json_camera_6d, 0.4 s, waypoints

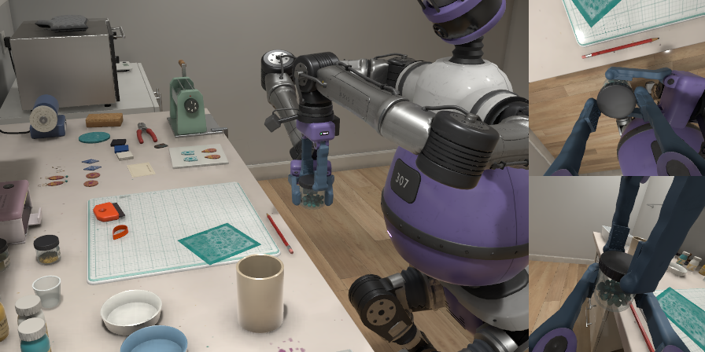R 96 40 1135, -4 46 -89, -100 -1 4, 47. L 97 1 1122, 1 92 39, -31 -37 88, 52. Camera 570, 0 -92 -39
{"right": {"position": [0.096, 0.040, 1.135], "rotation": [-0.008, -0.887, -0.461, -0.999, -0.010, 0.036], "gripper": 0.047}, "left": {"position": [0.097, 0.001, 1.122], "rotation": [-0.951, 0.127, -0.282, -0.310, -0.370, 0.876], "gripper": 0.052}}

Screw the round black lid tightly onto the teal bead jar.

{"right": {"position": [0.097, 0.038, 1.133], "rotation": [-0.008, -0.890, -0.456, -0.999, -0.008, 0.033], "gripper": 0.035}, "left": {"position": [0.097, 0.005, 1.125], "rotation": [-0.897, -0.176, 0.405, 0.441, -0.355, 0.824], "gripper": 0.042}}
